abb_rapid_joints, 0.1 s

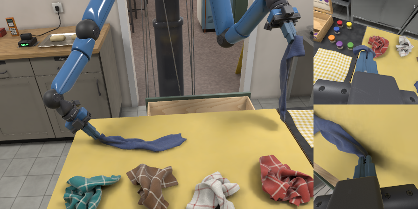R joints 25 48 16 32 -82 -50, 591 -327 835, 0 57 -82, 26 -79 -55, 3. L joints 35 11 132 24 -89 -16, 536 425 1172, 84 10 -53, 11 -99 0, 3. Torso joints 742. Base. Camera 1493 -18 1547, -84 -4 -54, -1 100 -7
T_ROB_R: MoveAbsJ [25.1,48.1,15.9,31.5,-81.7,-49.7], vmax, fine, tool0;
T_ROB_R: g_MoveTo 2.8;
T_ROB_L: MoveAbsJ [34.9,11.5,132.1,23.6,-89.2,-16.5], vmax, fine, tool0;
T_ROB_L: g_MoveTo 2.5;
Set_torso [742.2];
Set_base [0.0,0.0,0.0];

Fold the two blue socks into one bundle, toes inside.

T_ROB_R: MoveAbsJ [25.2,49.7,12.5,32.0,-80.4,-50.8], vmax, fine, tool0;
T_ROB_R: g_MoveTo 0.0;
T_ROB_L: MoveAbsJ [28.9,7.9,131.4,16.7,-83.4,-12.9], vmax, fine, tool0;
T_ROB_L: g_MoveTo 0.0;
Set_base [-0.2,0.0,0.0];
